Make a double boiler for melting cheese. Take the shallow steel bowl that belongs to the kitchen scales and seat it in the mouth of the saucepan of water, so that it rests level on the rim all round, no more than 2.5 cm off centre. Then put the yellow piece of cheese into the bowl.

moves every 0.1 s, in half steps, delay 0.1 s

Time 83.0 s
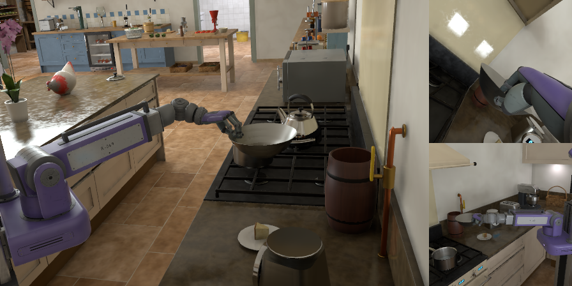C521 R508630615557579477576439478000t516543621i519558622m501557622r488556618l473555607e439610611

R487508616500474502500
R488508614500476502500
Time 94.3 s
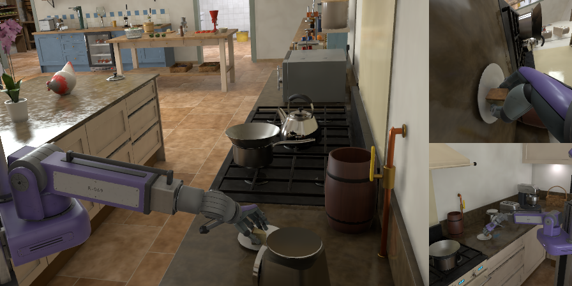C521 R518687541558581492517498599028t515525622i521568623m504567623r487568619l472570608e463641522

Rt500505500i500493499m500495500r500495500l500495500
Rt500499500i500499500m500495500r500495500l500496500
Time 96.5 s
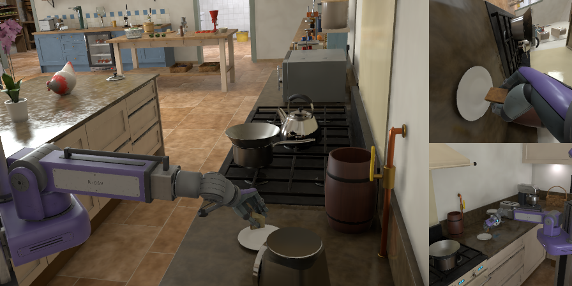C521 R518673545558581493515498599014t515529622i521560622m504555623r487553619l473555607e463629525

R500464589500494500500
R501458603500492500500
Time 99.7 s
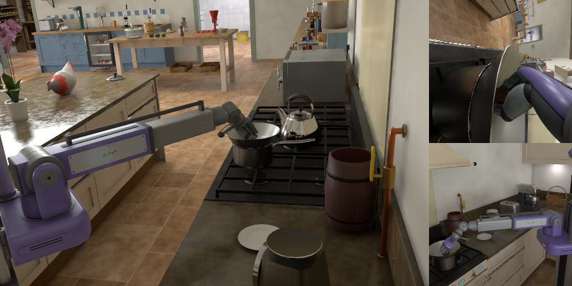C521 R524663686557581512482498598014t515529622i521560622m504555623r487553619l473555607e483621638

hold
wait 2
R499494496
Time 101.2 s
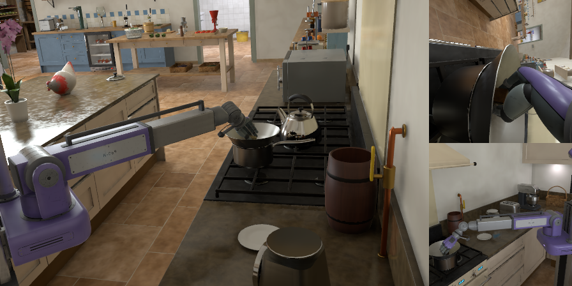C521 R524663686557581512482498598018t515526622i521562623m504557623r487555619l473556607e483620638

Rt500493500i500510500m500513500r500516500l498514501
Rt500492500i500511500m500514500r500518500l499513500
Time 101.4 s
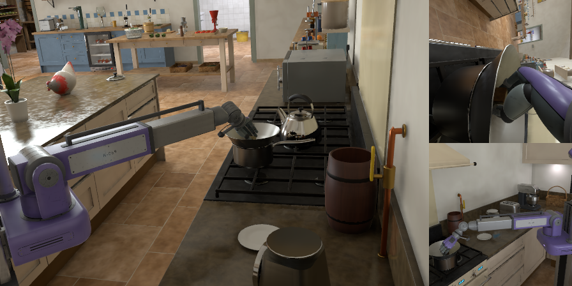C521 R524663686557581512482498598026t515523622i521566623m504563623r487560620l473560608e483620638

Rt500496500i500507500m500510500l499513500
Rt500499500i500503499l501509499
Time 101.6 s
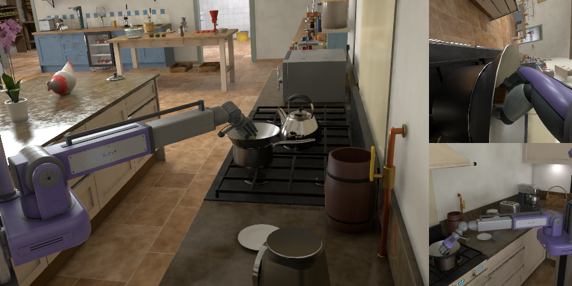C521 R524663686557581512482498598036t515520622i521572624m504570623r487570620l472569608e483620638

Rt500502500i500501499
hold
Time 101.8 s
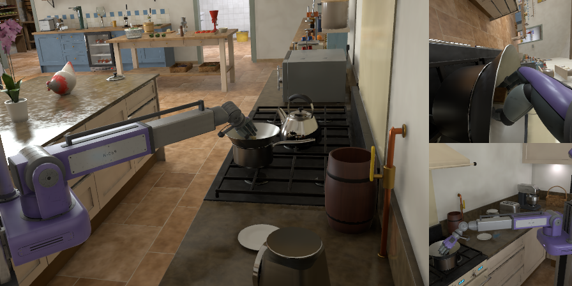C521 R524663686557581512482498598041t515518622i521575624m504574623r487575620l472575608e483620638

R497494495
R495482497t500497500i500504500m500504500r500503500l500504499
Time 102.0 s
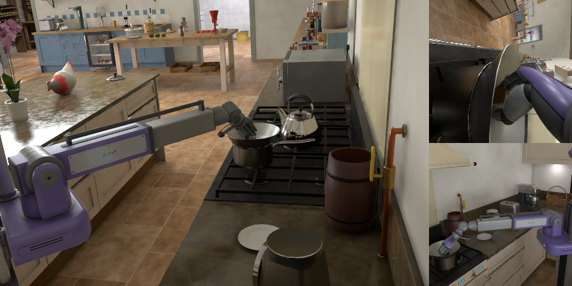C521 R524663686557581512482498598040t515520622i521575623m504575623r487576620l473577607e483620638

R491466496t500495500i500505500m500505500r500505500l500505499
R483446494
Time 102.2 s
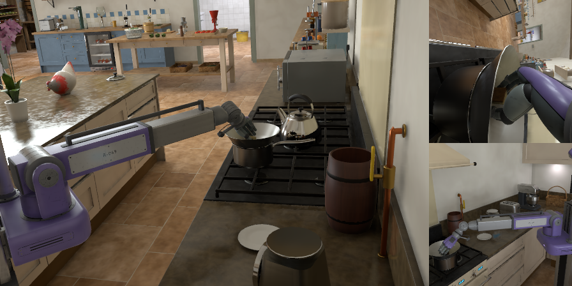C521 R524662686557581512482498598041t515519622i521576623m504576623r487576620l473578607e483619637

R475432492t500499500i499500500m500500499r501500500l499500500
R463418491t500498500i500502500m500502500r500502500l500502500
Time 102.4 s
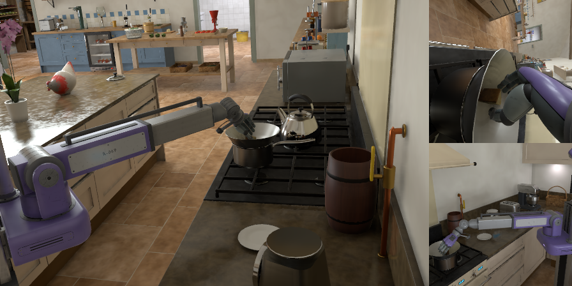C521 R522657686557581512482498598048t515516622i521579623m504579623r487580620l473582606e482616637

R455408489t500499500i500501500m500501500r500501500l500501500
R448404487t500496500i500504500m500504500r500504500l500503499
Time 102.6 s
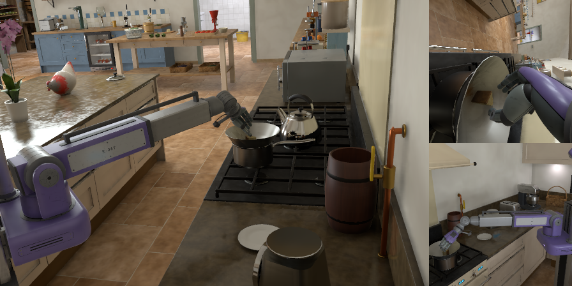C521 R518647685557581512482498598050t515515622i521580623m504580623r488580620l472582606e476605636

R448404487t500499500i500501500m500501500r500501500l500501500
R450410487t500496500i500503500m500504500r500503500l500503499
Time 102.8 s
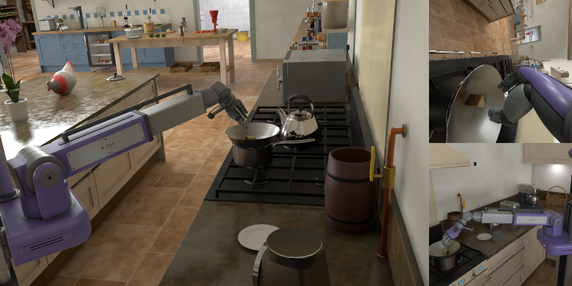C521 R514640684557581512482498598052t515514622i521581623m504581623r487581620l472583606e474601635

R453416488t500499500m500502500r500501500l500501500
R461432490t500497500i500503500m500503500r500503500l500502499
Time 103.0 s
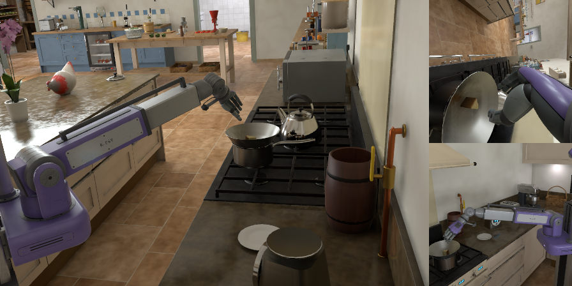C521 R509631683557581512482498598054t515513622i521582623m504582623r488583620l472584606e469593634

R469446492
R481468493
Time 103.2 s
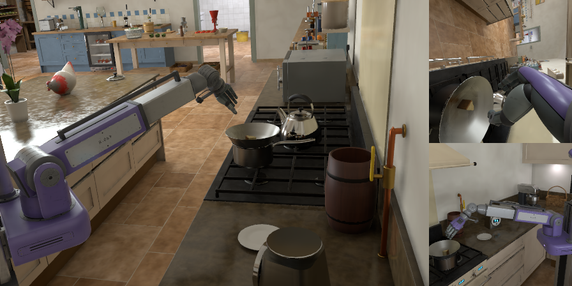C521 R505624682557581512482498598057t515512622i521584623m504584623r488584620l472585606e466588633

hold
hold
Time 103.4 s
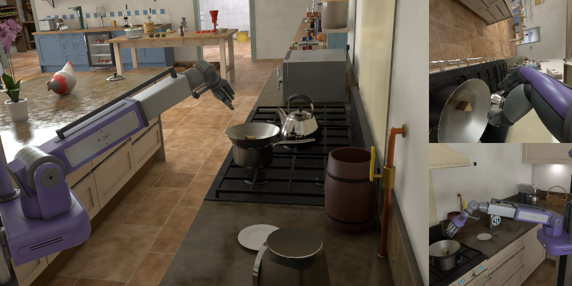C521 R503620681557581512482498598059t515510622i521585623m504585623r488585620l473586605e464585632

hold
R500498498
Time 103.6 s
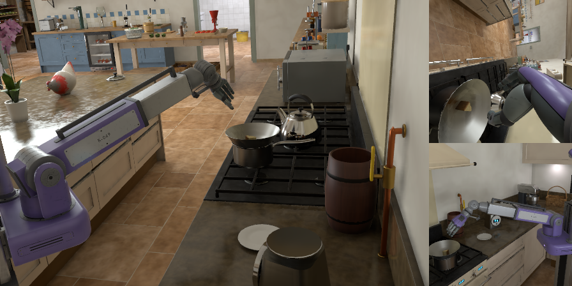C521 R503620681557581512482498598060t515510622i521585623m504585623r488585620l473586605e464584632

hold
hold
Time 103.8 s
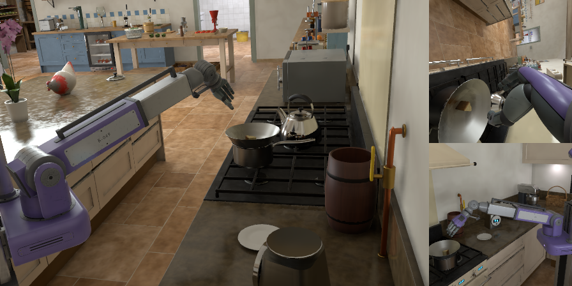C521 R503620681557581512482498598060t515510622i521585623m504585623r488585620l473586605e464584632

hold
hold
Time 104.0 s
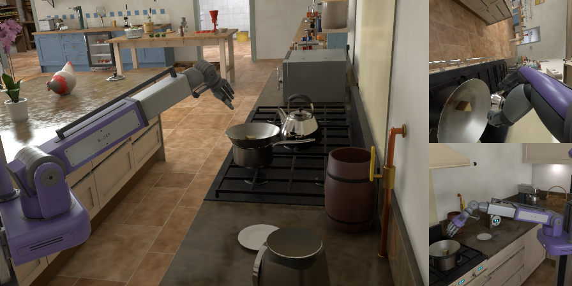C521 R503620682557581512482498598060t515510622i521585623m504585623r488585620l473586605e464584633

hold
hold
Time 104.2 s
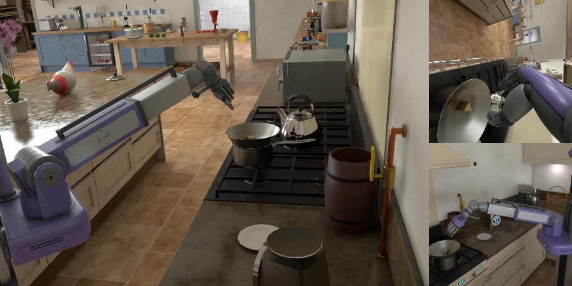C521 R503620682557581512482498598060t515510622i521585623m504585623r488585620l473586605e464584633

done
